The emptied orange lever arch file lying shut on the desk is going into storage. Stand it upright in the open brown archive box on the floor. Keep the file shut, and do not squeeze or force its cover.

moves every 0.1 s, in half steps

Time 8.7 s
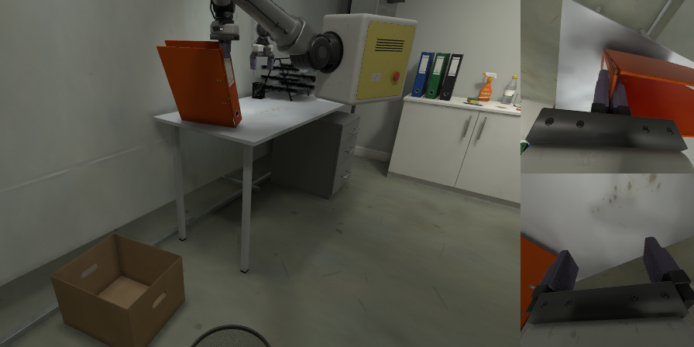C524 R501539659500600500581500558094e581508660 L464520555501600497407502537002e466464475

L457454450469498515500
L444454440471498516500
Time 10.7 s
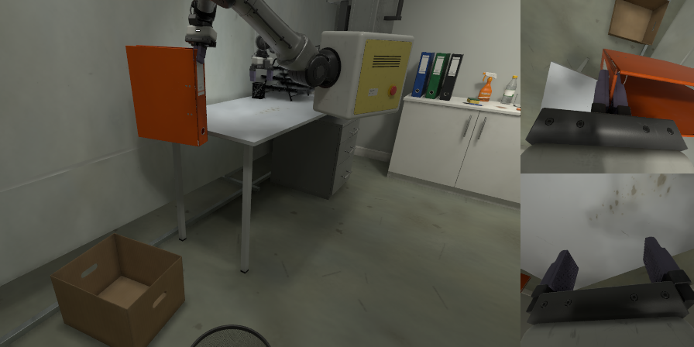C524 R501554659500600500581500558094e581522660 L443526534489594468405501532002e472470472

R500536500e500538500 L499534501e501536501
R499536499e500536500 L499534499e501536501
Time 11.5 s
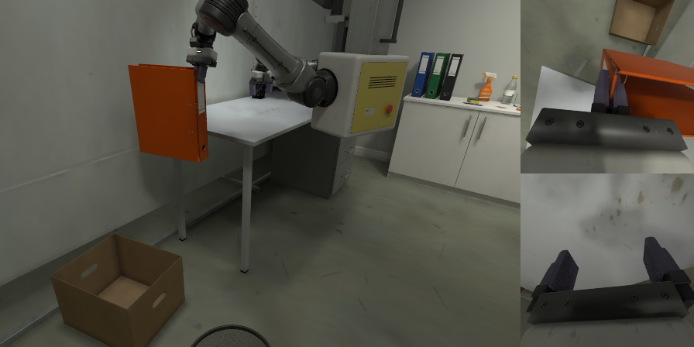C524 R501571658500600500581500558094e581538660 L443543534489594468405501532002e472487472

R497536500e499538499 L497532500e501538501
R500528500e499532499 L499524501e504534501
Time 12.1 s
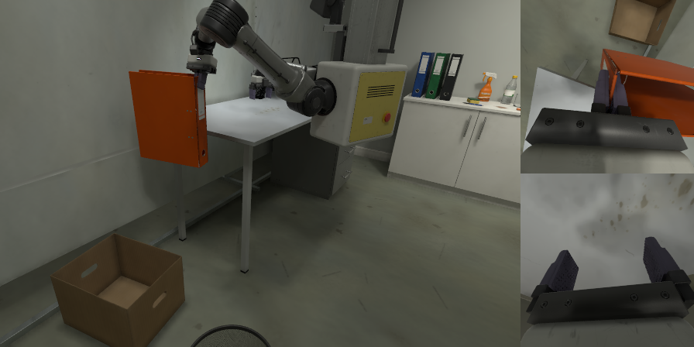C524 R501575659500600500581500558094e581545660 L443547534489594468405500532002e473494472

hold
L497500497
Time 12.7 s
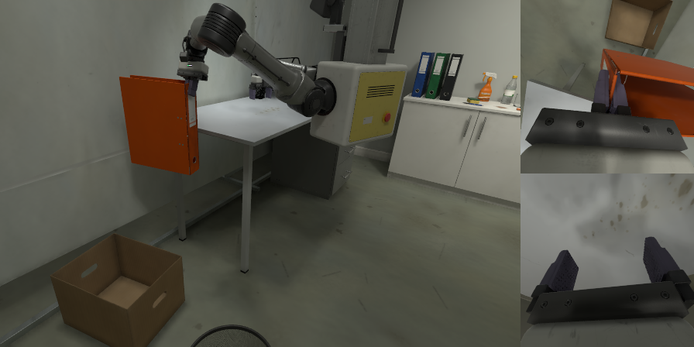C524 R501576659500600500581500558094e581545660 L434554526488594468406499533002e471500467

L438564440
L440568444500502503500
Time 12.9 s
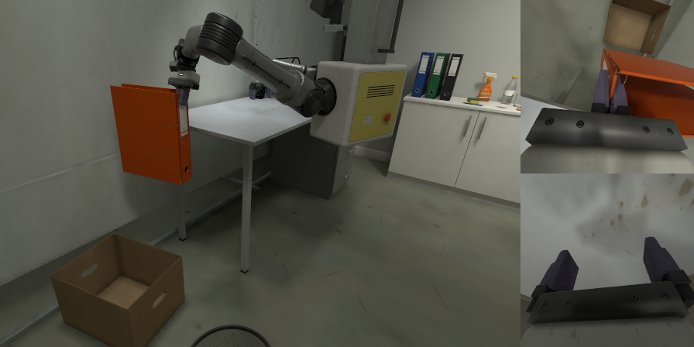C524 R501576658500600500581500558094e581545660 L428562519488594467406500534002e470505463

L443574447500502503500
L447576448499502504500
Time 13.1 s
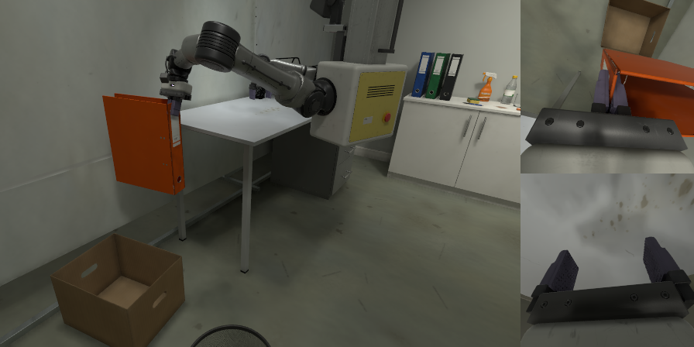C524 R501576659500600500581500558094e581545660 L422570514488594467406500535002e469510461

L451582453
L453586457500502503500
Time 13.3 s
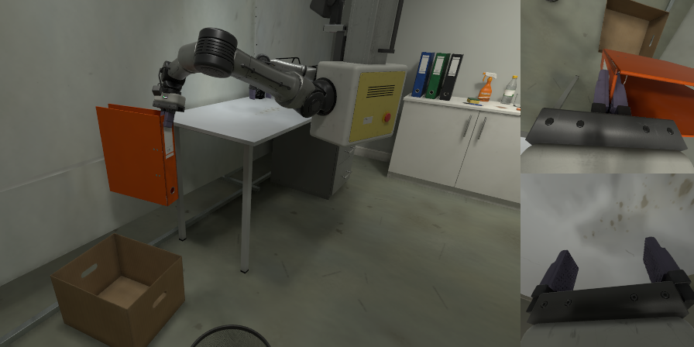C524 R501576658500600500581500558094e581545660 L417580508487593466406500535002e468513460

L457588461500502503500
L461592465
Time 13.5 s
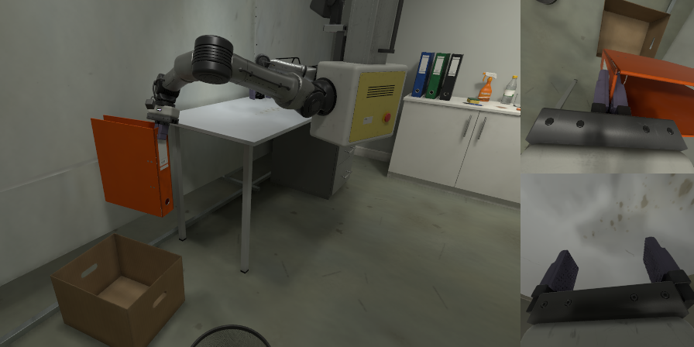C524 R501576659500600500581500558094e581545660 L412590504487593466407500536002e466517460

L467596471
L471598472500502503500
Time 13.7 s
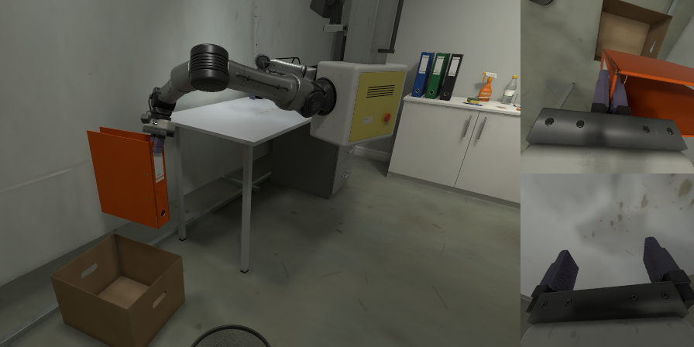C524 R501576659500600500581500558094e581545660 L409601501487593466407500536002e464523460

L476600476
L479602482
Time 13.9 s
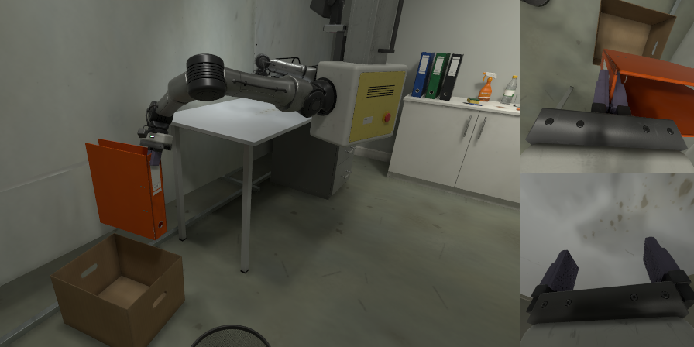C524 R501576659500600500581500558094e581545660 L406612499486593466407500537002e462529461

L484604487
L489606492
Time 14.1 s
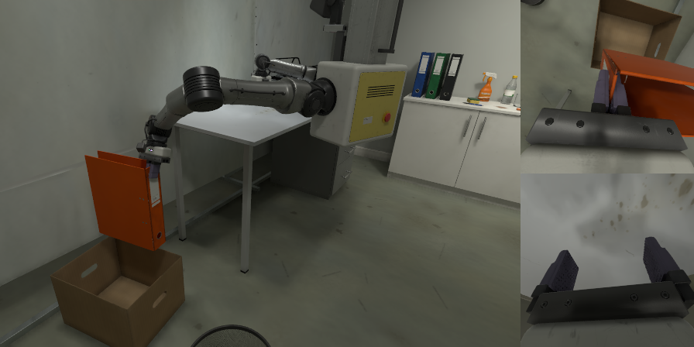C524 R501576659500600500581500558094e581545660 L405624497486593466407500537002e459537462

L493606496500500503500
L496604499
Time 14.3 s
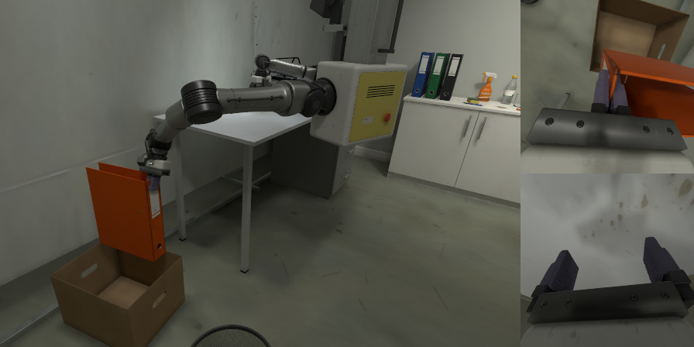C524 R501576659500600500581500558094e581545660 L404636497486593465407500537002e458546463

L497606500
L497608500
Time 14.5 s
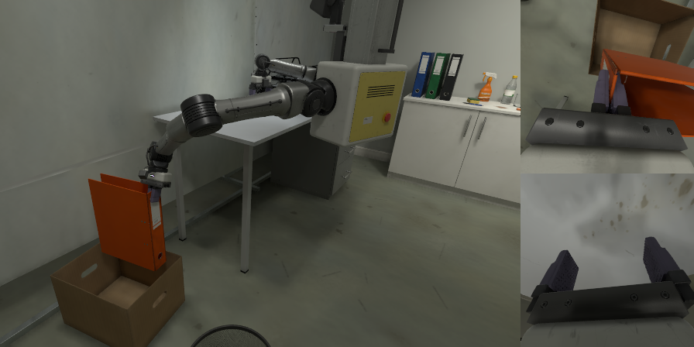C524 R501576659500600500581500558094e581545660 L404648497486593465407500537002e457555465

L497606500
L497606500
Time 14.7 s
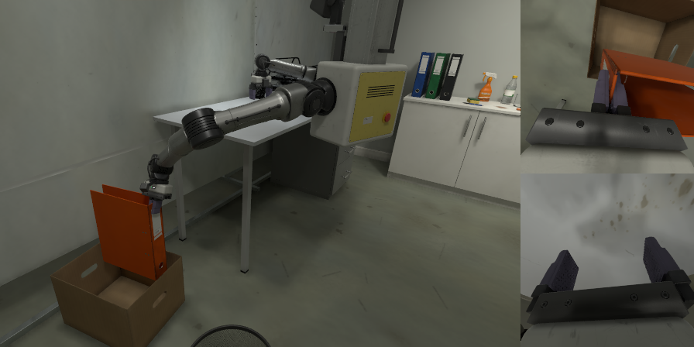C524 R501576659500600500581500558094e581545660 L404660497487593465407500537002e457565467

L499606501
L499606501
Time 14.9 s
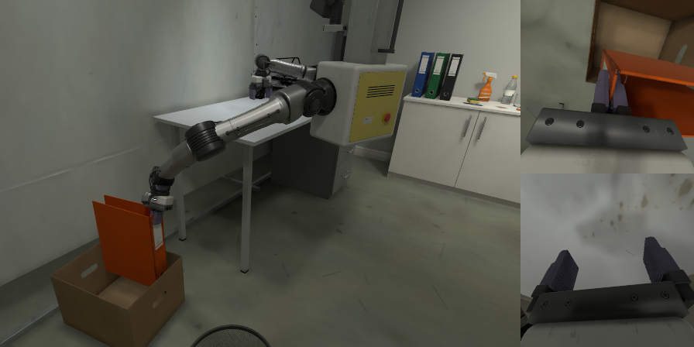C524 R501576659500600500581500558094e581545660 L404672497487593465407500537002e459576470

L497606500
L497604500
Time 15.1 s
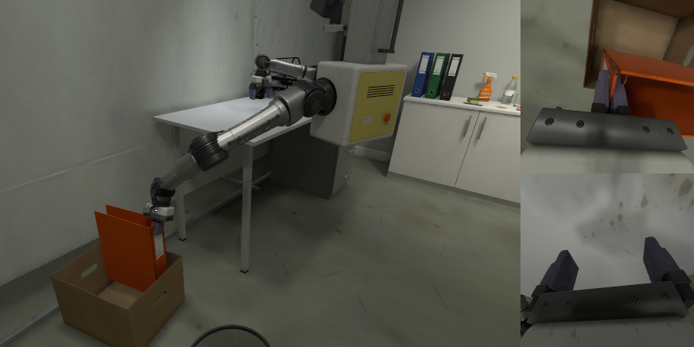C524 R501576659500600500581500558094e581545660 L404684497487593466407500537002e460586475

L499594499
L497582500
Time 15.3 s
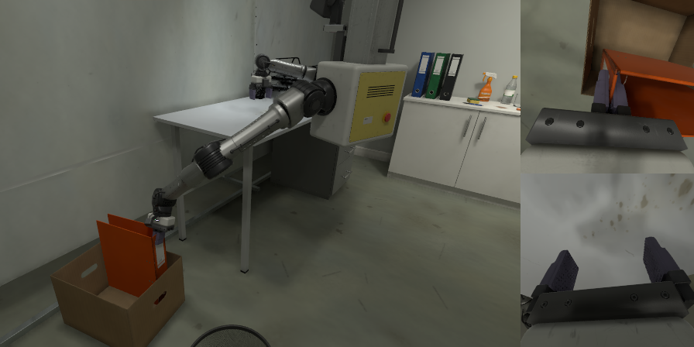C524 R501576659500600500581500558094e581545660 L404694497487593466407500537002e463595481

L497562500
L497544500
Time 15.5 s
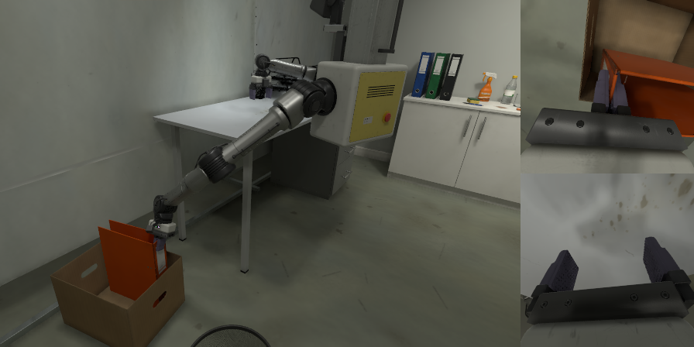C524 R501576659500600500581500558094e581545660 L404701497487593466407500537002e465601487

L496522499
hold
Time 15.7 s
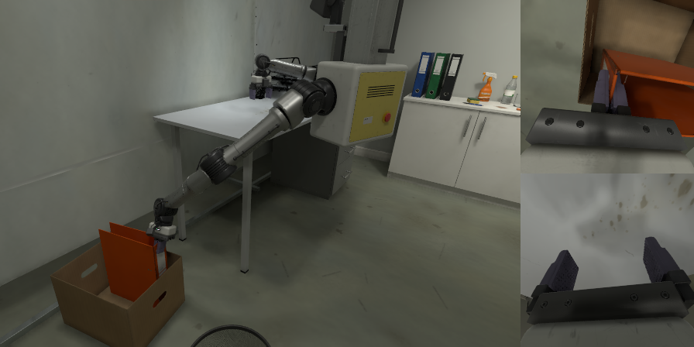C524 R501576659500600500581500558094e581545660 L404703497487593466407500537002e466604490

hold
hold
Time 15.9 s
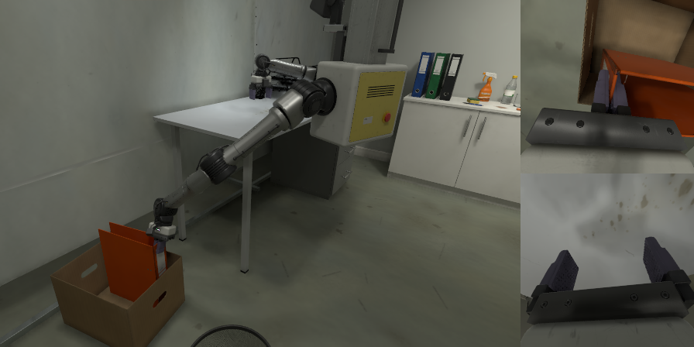C524 R501576658500600500581500558094e581545660 L404703497486593466407500537002e466604490

hold
hold
L494498500
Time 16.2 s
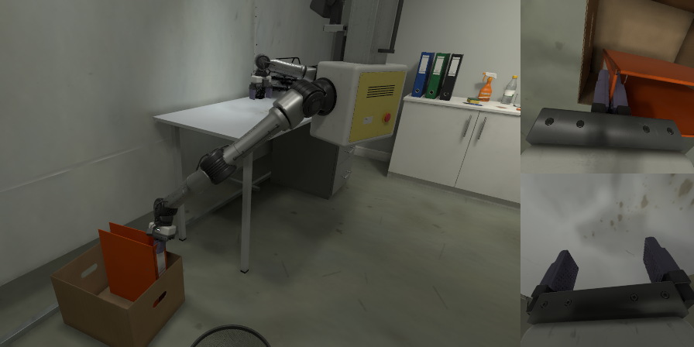C524 R501576659500600500581500558094e581545660 L404703497487593466407500537002e466604490

hold
L494498500501500504500
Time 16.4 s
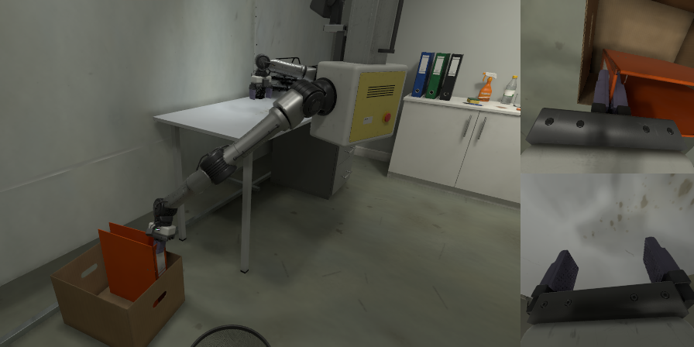C524 R501576659500600500581500558094e581545660 L404703497487593466407500537002e466604490

L494498500
hold
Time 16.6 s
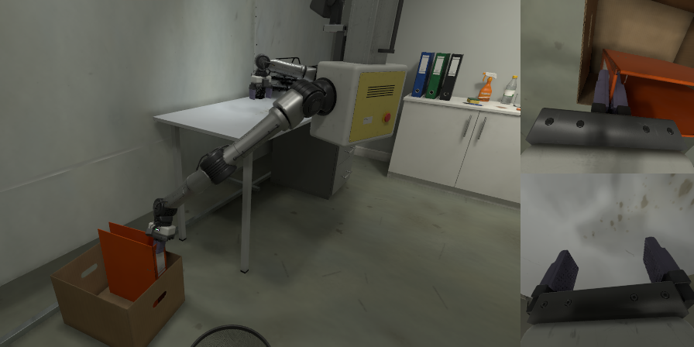C524 R501576659500600500581500558094e581545660 L404703497486593466407500537002e466604490

hold
L497500500
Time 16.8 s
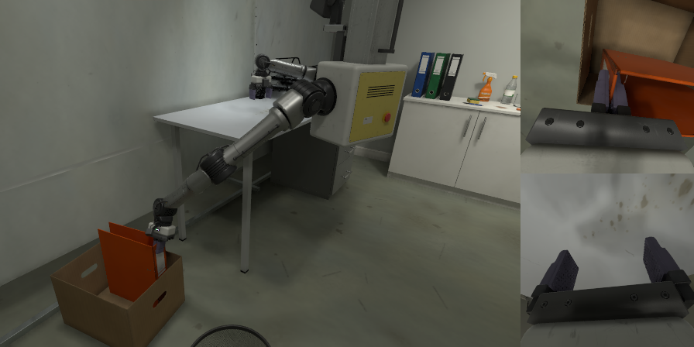C524 R501576659500600500581500558094e581545660 L404703497486593466407500537002e466604490

L497506500
L497508500
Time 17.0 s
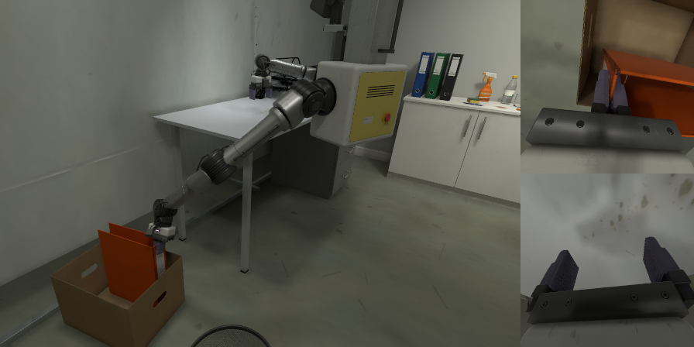C524 R501576659500600500581500558094e581545660 L404704496486593466407500537002e466605491

L497508500
L496510501
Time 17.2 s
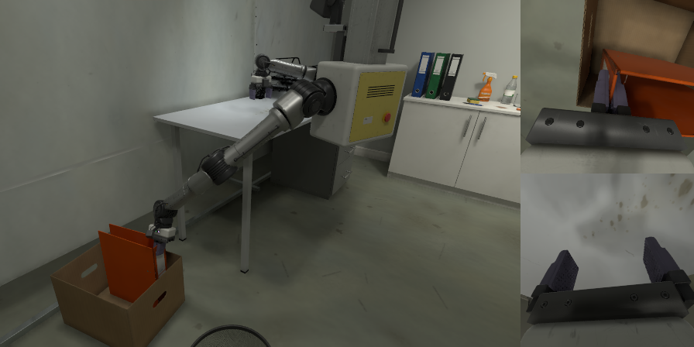C524 R501576659500600500581500558094e581545660 L404705496486593466407500537002e466606492

L496510501
L496508501
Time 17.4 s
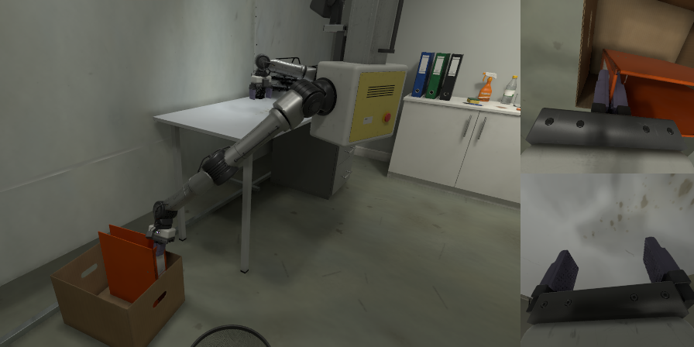C524 R501576659500600500581500558094e581545660 L404706496486593466407500537002e467607494

L499496501
L499496501
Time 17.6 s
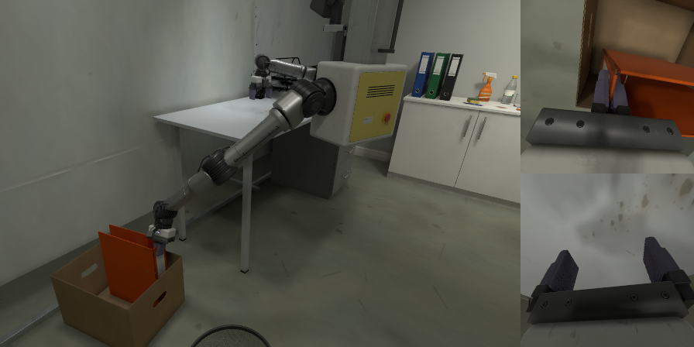C524 R501576658500600500581500558094e581545660 L404705496486593466407500537002e467607493

L497498500
hold
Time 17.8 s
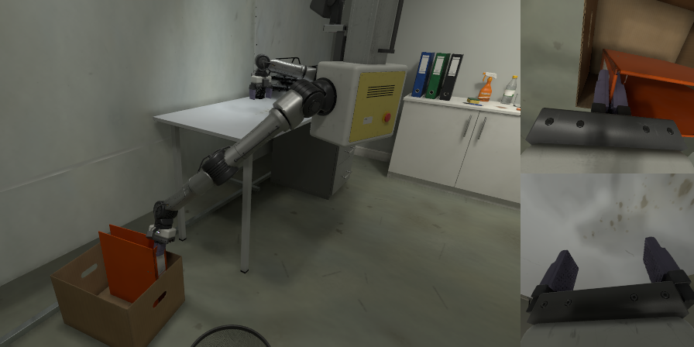C524 R501576659500600500581500558094e581545660 L404706497486593466407500537002e467607493

hold
hold
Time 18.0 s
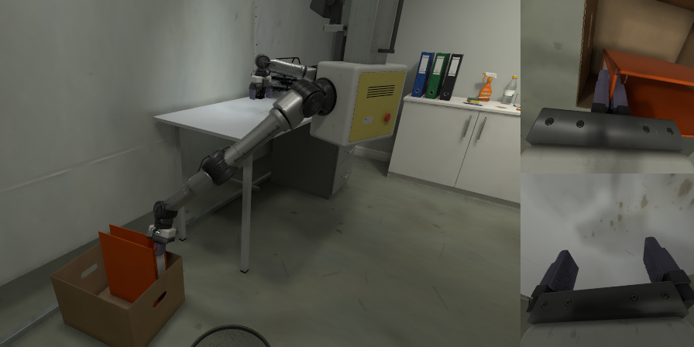C524 R501576659500600500581500558094e581545660 L404706496486593466407500537002e467607493

L494500500500500500520
hold
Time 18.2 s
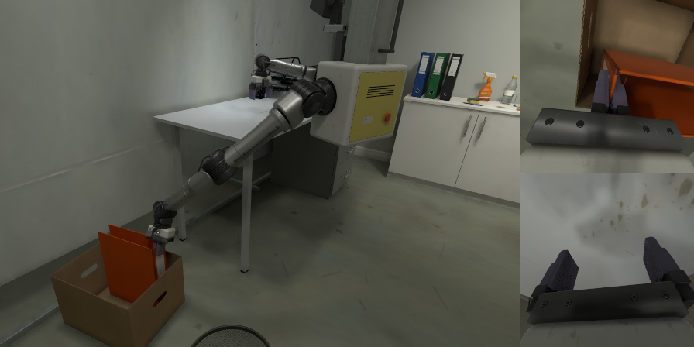C524 R501576658500600500581500558094e581545660 L403705496487593466407500537002e467607494

hold
hold
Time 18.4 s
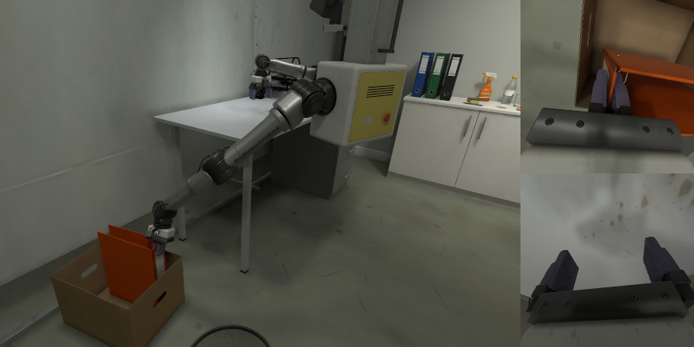C524 R501576659500600500581500558094e581545660 L403706497486593466407500537011e467607494

hold
hold
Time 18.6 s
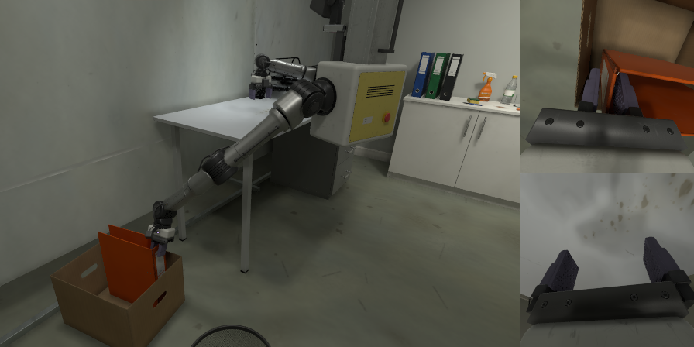C524 R501576659500600500581500558094e581545660 L403706497486593466407500537022e467607494

L501490499500500500518
L500468500
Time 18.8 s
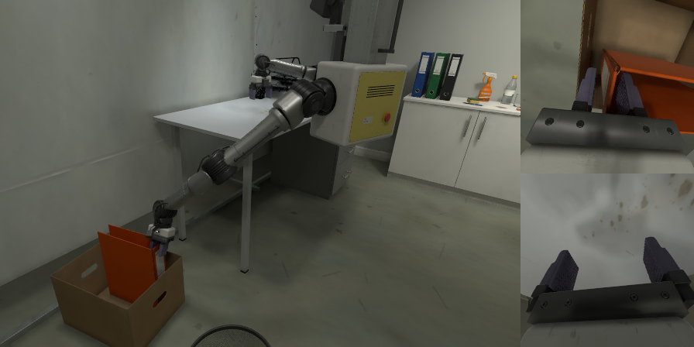C524 R501576659500600500581500558094e581545660 L404704497486593466407500537036e466606493

L500440497
L503412497
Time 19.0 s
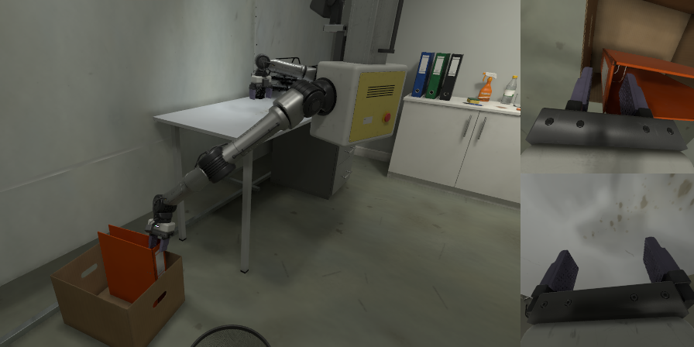C524 R501576659500600500581500558094e581545660 L404696497486593466407500537040e465601486

L511396500500500500540
L527396504500500500540
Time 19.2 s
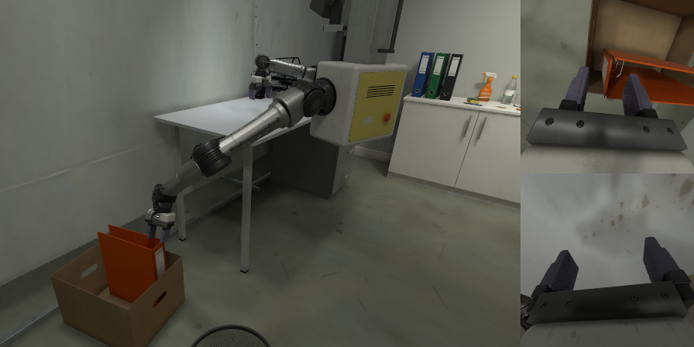C524 R501576658500600500581500558094e581545660 L405684496485593466407499537054e462592477

L545404508501500499540
L558416509501500499536
